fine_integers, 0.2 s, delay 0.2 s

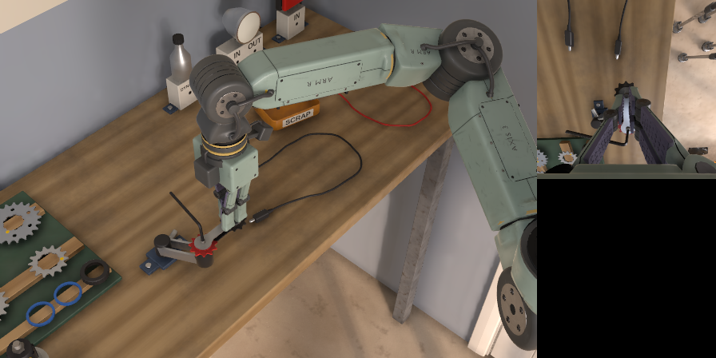R 701 -14 98, 0 0 -100, -92 38 0, 7. Camera 361 633 940, 27 -63 -72, -92 -39 0
70094,-1416,9794,17432,-26098,17,695

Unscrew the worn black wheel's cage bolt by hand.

69765,-1397,9795,23611,-20684,35,1
